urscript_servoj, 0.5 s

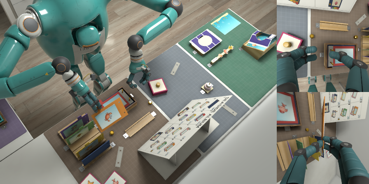R joints 60 75 -38 137 53 -78 72, 474 -201 1031, 68 15 -72, 72 0 69, 0, tips 0 -6 145, 12 7 146, -12 6 146. L joints 82 51 -68 120 -120 79 -2, 463 60 935, 40 -17 -90, -4 -98 17, 28, tips 0 24 130, 12 -22 131, -12 -22 131. Torso joints 473. Base. Camera 916 -420 2016, -34 36 -87, 65 76 6
servoj([1.0524, 1.3053, -0.6681, 2.3981, 0.9324, -1.3612, 1.2579]) # right
rq_move(255) # right
set_thumb([0.000, -0.006, 0.145]) # right
set_index([0.012, 0.007, 0.146]) # right
set_middle([-0.012, 0.006, 0.146]) # right
servoj([1.4325, 0.8896, -1.1900, 2.1021, -2.0952, 1.3740, -0.0377]) # left
rq_move(197) # left
set_thumb([0.000, 0.024, 0.130]) # left
set_index([0.012, -0.022, 0.131]) # left
set_middle([-0.012, -0.022, 0.131]) # left
set_torso([0.473])
set_base([0.000, 0.000, 0.0000])

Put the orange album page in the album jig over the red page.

servoj([0.8098, 1.0642, -0.9138, 2.4863, 0.0124, -1.3608, 1.4198]) # right
set_thumb([0.000, 0.011, 0.136]) # right
set_index([0.012, -0.008, 0.139]) # right
set_middle([-0.012, -0.010, 0.138]) # right
servoj([1.4302, 0.9328, -1.1957, 2.1450, -2.1428, 1.3413, -0.0166]) # left
rq_move(198) # left
set_thumb([0.000, 0.023, 0.130]) # left
set_index([0.012, -0.023, 0.131]) # left
set_middle([-0.012, -0.023, 0.131]) # left
